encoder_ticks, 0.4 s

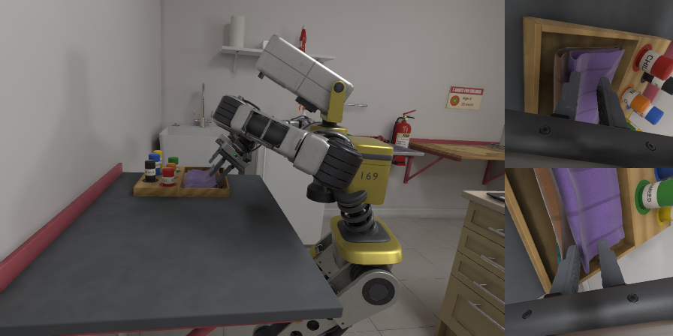R joints 67 91 -67 120 88 -49 -77, 446 -338 63, 58 29 -76, 75 19 64, 22. L joints 109 -22 -103 86 -105 92 32, 396 -146 63, 62 16 -77, 74 20 64, 22. Torso joints 269. Base. Camera 180 867 363, 8 -97 -25, -99 -10 6
2805,3086,1285,3417,3048,1489,1169,22,3286,1802,874,3024,852,3095,2411,22,269,0,0,2048

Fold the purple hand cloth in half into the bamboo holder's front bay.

2824,3106,1310,3429,3087,1434,1161,22,3302,1808,913,3029,884,3114,2401,22,269,0,0,2048
